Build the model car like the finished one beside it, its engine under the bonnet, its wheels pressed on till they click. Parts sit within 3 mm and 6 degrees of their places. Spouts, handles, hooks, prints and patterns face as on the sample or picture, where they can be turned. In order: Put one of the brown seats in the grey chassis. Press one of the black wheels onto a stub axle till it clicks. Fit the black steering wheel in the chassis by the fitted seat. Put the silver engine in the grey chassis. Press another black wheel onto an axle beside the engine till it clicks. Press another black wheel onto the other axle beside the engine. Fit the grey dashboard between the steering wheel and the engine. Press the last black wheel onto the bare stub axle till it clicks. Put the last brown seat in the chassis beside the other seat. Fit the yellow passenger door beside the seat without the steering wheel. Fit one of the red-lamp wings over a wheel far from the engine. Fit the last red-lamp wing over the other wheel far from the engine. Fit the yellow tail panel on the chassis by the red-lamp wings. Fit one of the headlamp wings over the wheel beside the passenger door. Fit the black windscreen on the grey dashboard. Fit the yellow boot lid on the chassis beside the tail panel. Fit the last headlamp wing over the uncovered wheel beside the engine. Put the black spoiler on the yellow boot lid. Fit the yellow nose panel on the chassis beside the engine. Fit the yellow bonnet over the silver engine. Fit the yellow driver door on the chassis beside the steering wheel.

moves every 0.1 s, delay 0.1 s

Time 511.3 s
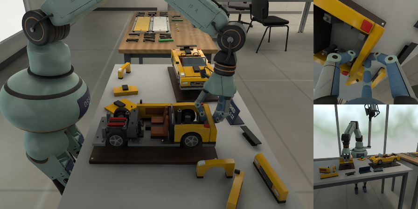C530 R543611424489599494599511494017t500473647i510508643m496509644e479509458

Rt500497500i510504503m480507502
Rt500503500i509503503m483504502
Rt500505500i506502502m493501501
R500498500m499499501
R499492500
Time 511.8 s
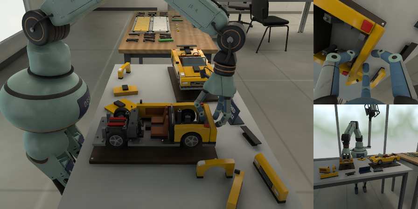C530 R543611424489599494599511494036t500473647i521512646m477514646e479509458

R498485500
R498481499
R499480497500498500500t500497500i503502500m498501500
R500481492501492500500
R500483485502485500500
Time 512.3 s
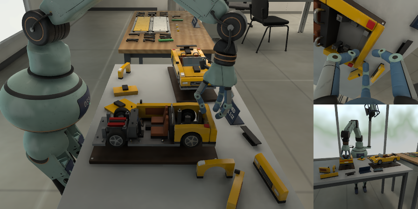C530 R542602423489599494599511497037t500473647i523513646m477514647e476505459

R499487475504474500500
R499491467505464500500m499500500
R499495464505458499500i501500500
R499499464505454499500
R498505466505453499500
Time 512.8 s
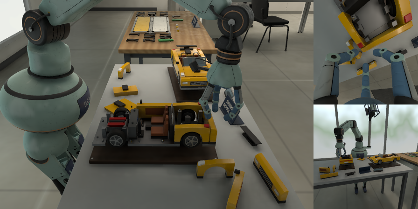C530 R542597408493600496583508554041t500471647i525514646m475514647e474507452

R499511468504454498500
R499518473503456497500
R499524479502460498500
R499526486501467498500
R500526492501475498500
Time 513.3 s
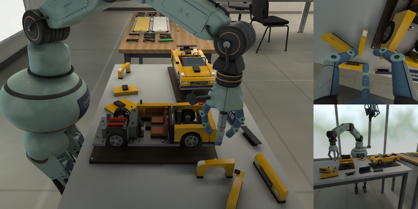C530 R542606393498600499519501598041t500471647i525514646m475514647e474516442

R500523495501484499500
R500521497500491499500
R500517499
R500513500
R500508501
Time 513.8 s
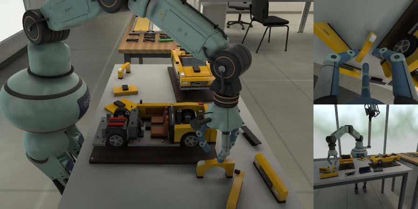C530 R542617391501600500498500600041t500471647i525514646m475514647e475522439

hold
hold
hold
R500507499
R500514499t500506500i495497500m505497500
R500515500i491495500
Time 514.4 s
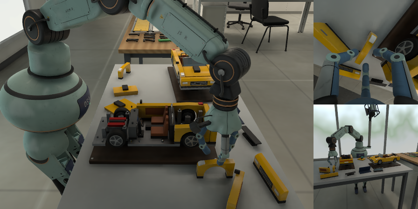C530 R542619392501600500498500600041t500471647i525514646m475514647e476524439

R500511501t500506500i496498500
R500506500t500506500i496498500m505497500
Rt500503500i501500500m505497500
Rt500500499m505497500
Ri500499500m506496499
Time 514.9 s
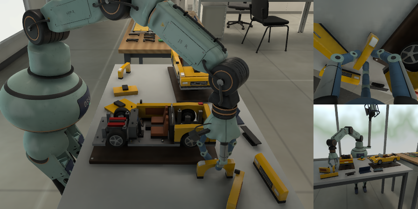C530 R542624392501600500498500600028t500478647i519512647m481512647e477526438

Rt500509497i492495497m508495496
Rt500517494i484490492m514491491
Rt500522491i479487488m518488488
R500498500i484488490m516486489
R500492500t500520490i489487492m512486491
